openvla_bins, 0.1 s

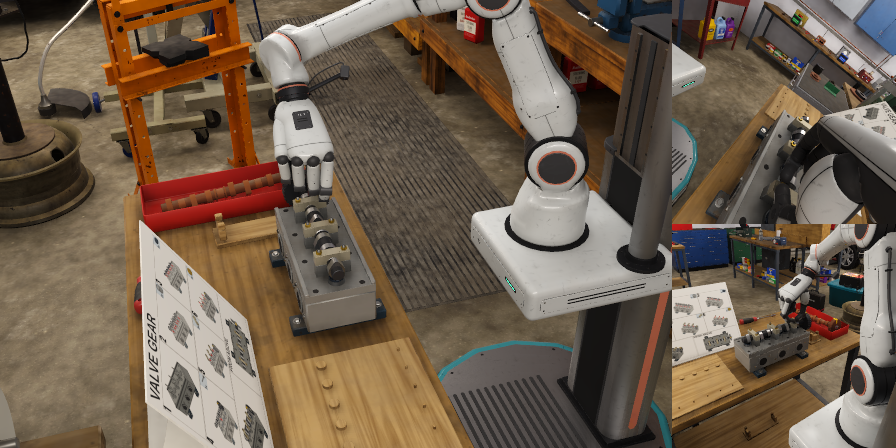R -33 -55 1517, 6 83 56, 22 54 -81, 0, tips 25 53 155, 26 78 157, 9 64 91, -14 60 81, -31 59 74. Base. Camera 958, -5 -83 -56

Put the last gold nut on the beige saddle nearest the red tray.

128 128 128 130 160 150 0 128 128 128 128 128 128 128 128 127 128 128 128 127 129 127 128 128 128
